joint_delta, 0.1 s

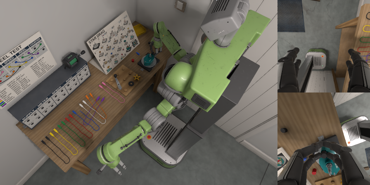R joints 12 -10 38 81 126 141 -44, 458 -275 82, 0 0 -100, -93 37 0, 0, tips 18 -7 144, 18 4 143, -18 14 145, -18 -14 146. L joints 80 -25 80 61 113 156 -147, 151 566 190, 1 -1 -100, 100 0 1, 126, tips 18 74 147, 18 -74 147, -18 -74 147, -18 74 147. Torso joints 797. Base. Camera -26 639 1309, 26 -39 -88, -79 -62 4

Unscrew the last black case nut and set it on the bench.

R498498541447519473223500t500496501i500504501m500495499r500504499 B500500500
